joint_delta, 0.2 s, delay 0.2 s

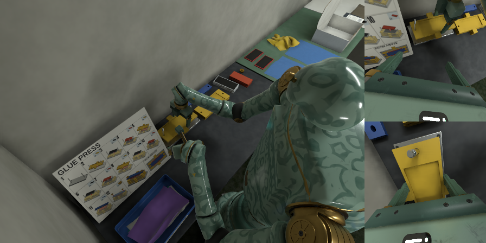R joints 27 13 -2 88 138 142 66, 475 -316 55, 0 0 -100, -86 51 0, 85. L joints 35 5 -49 111 64 -104 33, 414 -87 181, 28 -55 -78, -89 -46 1, 110. Torso joints 383. Base. Camera 315 383 992, 13 -59 -80, -98 -21 0

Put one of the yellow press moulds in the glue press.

R489470529475508434516481 L500500500501500500500500
